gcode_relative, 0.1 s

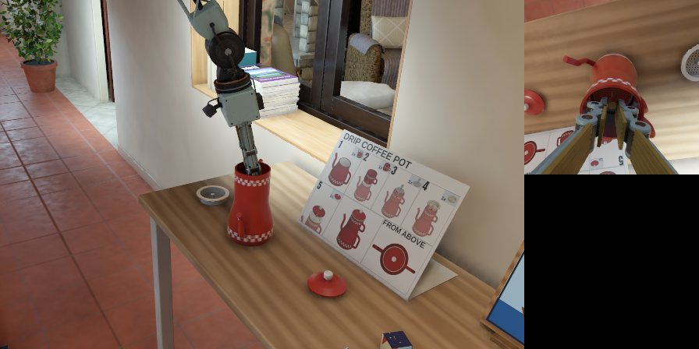R 778 -266 195, 23 -8 -97, 33 94 0, 14. Camera 105 -1300 774, 51 75 -43, 84 -54 4

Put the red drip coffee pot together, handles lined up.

G91 G1 X0.0 Y0.0 Z0.0 A-0.2 B0.2 C0.2 S28.8
